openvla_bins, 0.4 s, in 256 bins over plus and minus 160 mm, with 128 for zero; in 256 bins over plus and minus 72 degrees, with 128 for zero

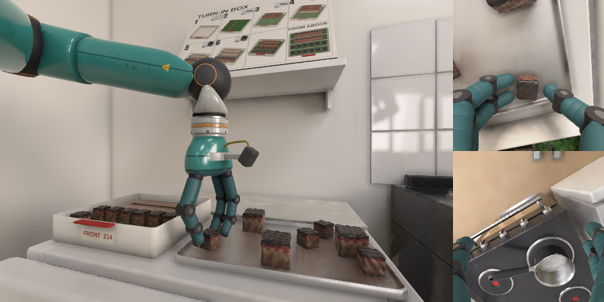R 351 -161 -35, 0 100 0, -69 0 72, 126, tips 0 -75 146, 12 74 147, -12 74 147. L -27 124 355, 1 100 0, -59 0 -80, 33, tips 0 26 146, 12 -24 146, -12 -24 147. Base. Head 46 0. Camera 1007, 0 -100 0

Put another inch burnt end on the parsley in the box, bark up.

128 128 128 128 128 128 255 128 128 128 128 128 128 128 128 128 128 128 128 128 128 128 45 128 122 128 128 132 128 128 132 128 128 128 128 128 128
